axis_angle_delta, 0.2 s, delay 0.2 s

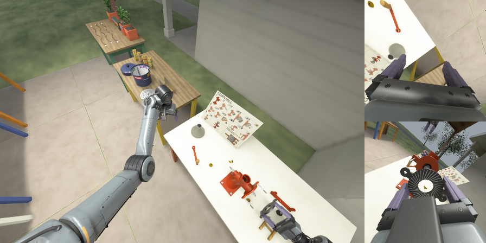R 274 -457 183, 59 81 -3, 55 -38 75, 89. L 620 194 355, 0 0 -100, 0 100 0, 94. Base. Camera 227 15 991, 52 12 -85, 22 -98 0

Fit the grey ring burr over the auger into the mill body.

right position: 1.1 2.7 0.9; rotation: 0.76 -0.63 0.14 6.1; gripper: 7.9
left position: 0.0 0.0 0.0
base: 0.0 0.0 0.0
